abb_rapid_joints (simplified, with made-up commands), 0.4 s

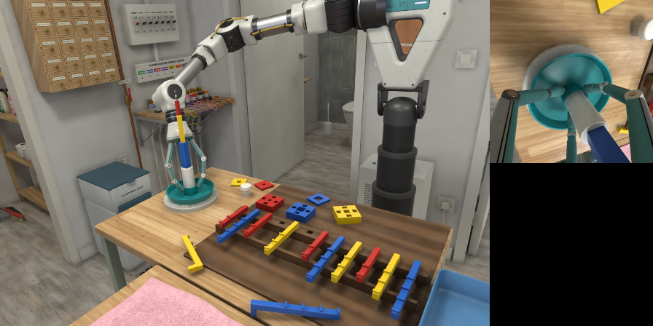R joints 72 75 -102 72 -62 53 105, 522 -475 891, 18 30 -94, 49 80 35, 37, tips 0 -19 199, 23 15 199, -24 15 199. Torso joints 475. Base. Camera 1140 267 1339, -71 -59 -38, -61 79 -7
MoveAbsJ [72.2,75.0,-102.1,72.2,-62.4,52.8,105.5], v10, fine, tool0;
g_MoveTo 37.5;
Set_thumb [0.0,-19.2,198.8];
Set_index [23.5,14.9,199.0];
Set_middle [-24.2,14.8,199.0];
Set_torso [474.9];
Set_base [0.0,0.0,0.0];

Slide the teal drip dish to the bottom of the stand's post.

MoveAbsJ [72.5,75.2,-102.0,72.5,-62.7,53.0,105.7], v10, fine, tool0;
g_MoveTo 45.5;
Set_thumb [0.0,-24.2,199.0];
Set_index [27.7,16.7,199.5];
Set_middle [-28.2,16.7,199.3];
Set_base [0.0,0.1,0.0];
